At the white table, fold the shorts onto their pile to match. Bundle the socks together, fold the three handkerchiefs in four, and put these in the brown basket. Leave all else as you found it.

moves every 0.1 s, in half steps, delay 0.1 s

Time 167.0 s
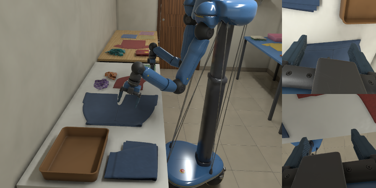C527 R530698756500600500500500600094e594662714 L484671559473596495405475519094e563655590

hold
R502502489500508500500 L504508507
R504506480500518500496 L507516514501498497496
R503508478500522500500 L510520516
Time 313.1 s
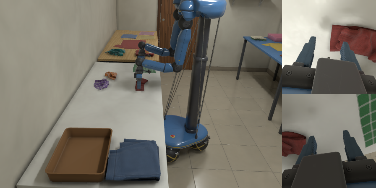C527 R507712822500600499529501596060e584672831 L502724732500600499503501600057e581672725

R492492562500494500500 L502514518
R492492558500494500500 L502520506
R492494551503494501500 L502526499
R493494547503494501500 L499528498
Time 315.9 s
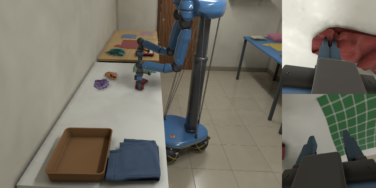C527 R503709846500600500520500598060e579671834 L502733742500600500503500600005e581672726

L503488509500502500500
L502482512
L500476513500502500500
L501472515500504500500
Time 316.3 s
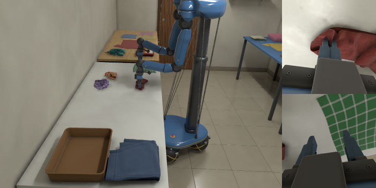C527 R503709846500600500520500598060e579672834 L502731744500600500503500600005e581672726

L501472516500504500500
L502474518498504501500
L501474523497506499500
L503478527496508499500
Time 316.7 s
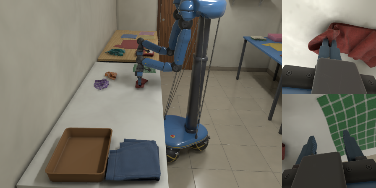C527 R503709846500600500520500598060e579671834 L503725747499600499506501600005e580672727

L502480531492510503500
L503482533492510503500
L504482530494508500500
L503484528494508500500
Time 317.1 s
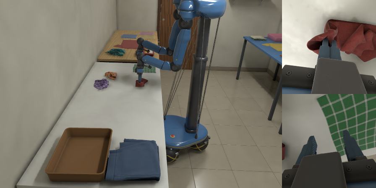C527 R503709846500600500520500598060e579671834 L503720754498600494513506599005e578672729

L503486527494508502500
L502486525494508502500
L502486525494508500500
L503488522496506499500
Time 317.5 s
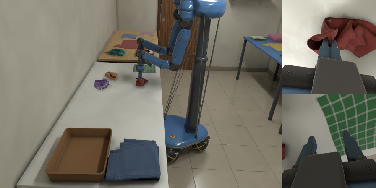C527 R503709846500600500520500598060e579671834 L504717760497599490519511598005e576671731

L502490518496506501500
L501494510
L501498504
hold
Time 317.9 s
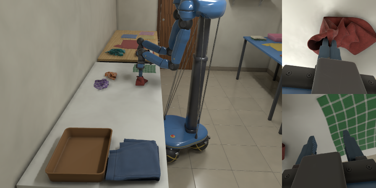C527 R503709846500600500520500598060e579671834 L504715764496599487523514596005e575671733

hold
hold
L503502508496504501500
L505504515492506503500
L507506521491508503500
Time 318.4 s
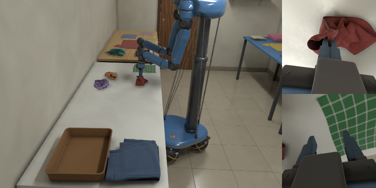C527 R503709846500600500520500598060e579671834 L505715764495599486524515596005e575671733

L509506520491508503500
L510506522491508503500
L508508525489508504500
L509508526489510504500
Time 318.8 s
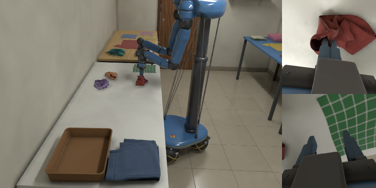C527 R503709846500600500520500598060e579671834 L506716769492597479529523593005e575671735

L512510528488510502500
L512512528487510505500
L511514526485510505500
L512516521487508505500
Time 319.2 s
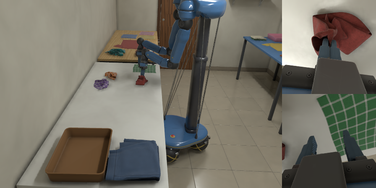C527 R503709846500600500520500598060e579671834 L508719775487595470535533588005e574670738

L511518520487506506500
L509520520487506506500
L508520518487506505500
L510518516489504504500
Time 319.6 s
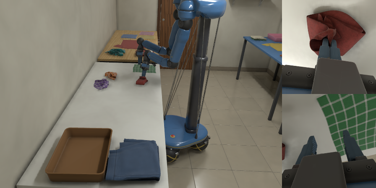C527 R503709846500600500520500598060e579671834 L511723780481590461538543582005e574669742

L509516514491504505490
L506514513491504505500
L506512513492504503510
L504506507496504501504
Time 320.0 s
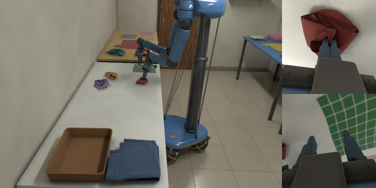C527 R503709846500600500520500598060e579671834 L512727783477586454538551577005e574669746

L501500502498502501510
L500498500
L500498500500500500507
L500496500
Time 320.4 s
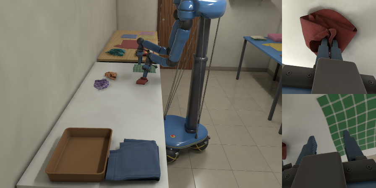C527 R503709846500600500520500598060e579671834 L513727784475585453539553575008e574668747

L500496500
L504490505
L505482509
L506478513
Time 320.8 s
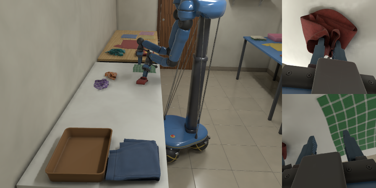C527 R503709846500600500520500598060e579671834 L513726784475585453539553575022e574668747

L506476513
L507474514
L510472516502498499504
L508470516508498497500
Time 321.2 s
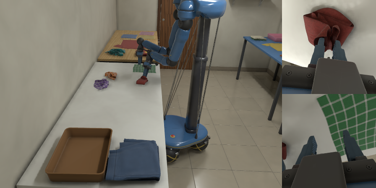C527 R503709846500600500520500598060e579671834 L515721787475585453539553575022e574668748

L505468515511496496509
L505470515516494492500
L503470516520492491505
L503472514521492493500
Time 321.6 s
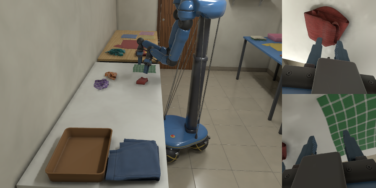C527 R503709846500600500520500598060e579671834 L516714791479589460539545581031e573668749

L502476512521492493504
L504478511519494494500
L503480509515496495500
L502488506
